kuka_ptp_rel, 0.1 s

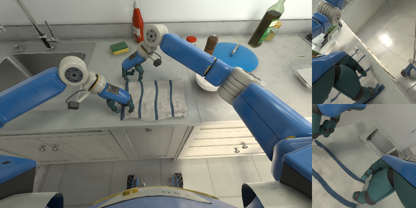R joints 63 22 -48 74 83 -72 -37, 579 81 962, -1 -1 -100, 0 100 -1, 21, tips 15 22 125, 15 72 125, 6 43 74. L joints 36 61 -40 124 91 -67 -33, 416 113 956, 0 0 -100, 1 100 0, 20, tips 15 -23 125, 15 -71 125, 7 -43 74. Torso joints 641. Base. Camera 126 -1 1420, 56 -2 -83, -4 -100 0

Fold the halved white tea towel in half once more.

R: PTP_REL {A1 0.57, A2 -1.48, A3 -0.24, A4 -2.09, A5 -0.23, A6 0.49, A7 -0.57}
L: PTP_REL {A1 -0.21, A2 0.13, A3 0.07, A4 -0.32, A5 0.18, A6 0.05, A7 -0.56}
L: GRIP(20.0)
